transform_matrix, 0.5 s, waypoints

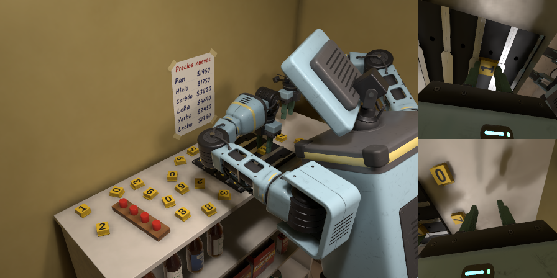R 571 -246 63, 1 1 -100, 20 -98 -1, 44. L 466 -12 35, 0 -1 -100, -99 -14 0, 33. Base. Camera -335 820 766, 70 -50 -52, -59 -81 -1
right matrix: 0.979 0.203 0.006 0.571 0.203 -0.979 0.007 -0.246 0.007 -0.006 -1.000 0.063; gripper: 0.044
left matrix: 0.139 -0.990 0.004 0.466 -0.990 -0.139 -0.015 -0.012 0.015 -0.002 -1.000 0.035; gripper: 0.033
base: 0.000 0.000 0.000

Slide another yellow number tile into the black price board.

right matrix: 0.979 0.203 0.006 0.571 0.203 -0.979 0.007 -0.246 0.007 -0.005 -1.000 0.062
left matrix: 0.139 -0.990 0.004 0.466 -0.990 -0.139 -0.015 -0.009 0.015 -0.002 -1.000 0.037; gripper: 0.044
